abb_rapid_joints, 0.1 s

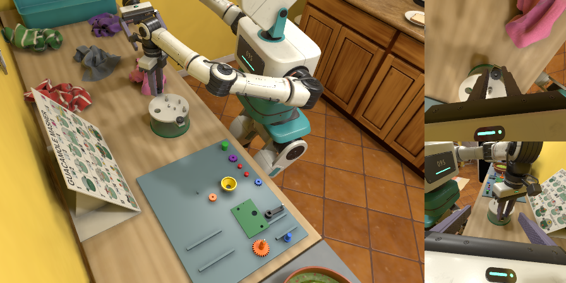R joints 124 57 -121 74 -8 89 -86, 464 -215 242, -16 89 -43, 98 17 0, 128. L joints 103 -11 -82 50 -83 102 -163, 491 -91 109, -1 0 -100, -73 -69 0, 35. Torso joints 292. Base. Camera 696 851 893, -29 -59 -75, -92 39 6
T_ROB_R: MoveAbsJ [123.7,56.9,-121.1,73.8,-7.8,89.1,-86.1], vmax, fine, tool0;
T_ROB_R: g_MoveTo 128.0;
T_ROB_L: MoveAbsJ [102.6,-11.3,-82.3,50.3,-83.3,102.1,-163.5], vmax, fine, tool0;
T_ROB_L: g_MoveTo 35.1;
Set_torso [291.6];
Set_base [0.0,0.0,0.0];

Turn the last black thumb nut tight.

T_ROB_L: MoveAbsJ [102.8,-10.6,-82.7,51.9,-83.1,101.6,-146.6], vmax, fine, tool0;
Set_base [-0.1,0.0,0.0];
